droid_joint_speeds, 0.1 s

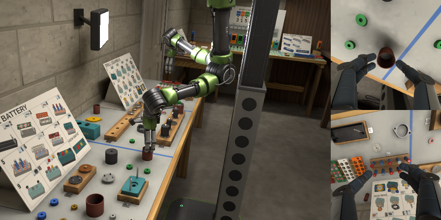R joints 24 -9 119 -37 -92 -119, 364 -420 209, 0 0 -100, 5 100 0, 60, tips 0 -39 145, 12 38 147, -12 38 147. L joints 50 -20 104 37 -99 68, 268 345 63, 0 0 -100, 46 -89 0, 43, tips 0 31 146, 12 -29 147, -12 -30 146. Torso joints 836. Base. Camera -20 1389 648, 20 -91 -36, -97 -24 8

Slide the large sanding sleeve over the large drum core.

[0.00, 0.00, 0.00, 0.00, 0.00, 0.00, 0.52, 0.000, 0.000, 0.000, 0.000, 0.000, 0.000, 0.000, 0.000, 0.000, 0.00, 0.00, -0.03, 0.00, 0.02, -0.02, 0.72, 0.000, -0.014, 0.000, 0.000, 0.014, 0.000, 0.000, 0.015, 0.000, 0.000, 0.000, 0.000, 0.00]
